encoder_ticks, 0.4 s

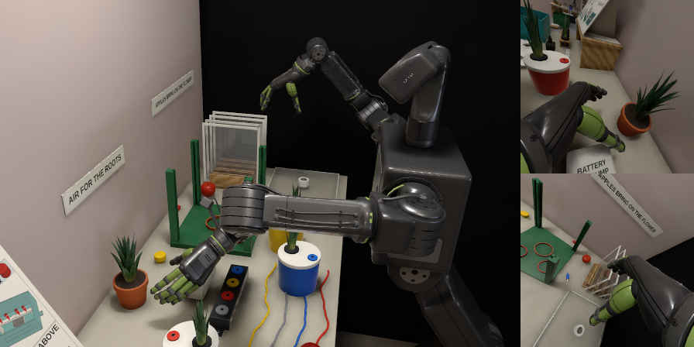R joints 40 78 5 106 80 -101 15, 401 -462 340, 0 0 -100, 100 0 0, 96, tips 15 -12 123, 21 106 124, 4 106 125, -13 107 122, -28 104 102. L joints 96 12 -130 95 46 -95 -155, 580 155 97, 80 2 -60, 2 -100 -1, 96, tips 15 12 123, 21 -106 124, 4 -106 125, -13 -107 122, -28 -104 102. Torso joints 425. Base. Camera 191 1006 835, 17 -88 -44, -98 -19 2
2506,2930,2100,3252,2958,900,2216,96,15,-12,123,21,106,124,4,106,125,-13,107,122,-28,104,102,3139,2188,575,3130,2570,966,283,96,15,12,123,21,-106,124,4,-106,125,-13,-107,122,-28,-104,102,425,0,0,2048

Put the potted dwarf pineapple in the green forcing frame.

2507,2930,2099,3252,2958,901,2215,96,15,-12,123,21,106,124,4,106,125,-13,107,122,-28,104,102,3126,2180,571,3079,2563,995,261,90,15,-2,126,21,-99,126,4,-102,125,-13,-104,122,-28,-102,103,425,0,0,2048
